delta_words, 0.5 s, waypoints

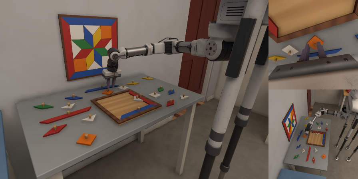R -145 384 984, -13 97 20, -82 1 -58, 26. Base. Camera 449, 1 38 92, 100 -3 0

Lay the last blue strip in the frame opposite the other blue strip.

R left 76 down 10 away 95 tipnear 2 cw 2 tipright 1 B500500500
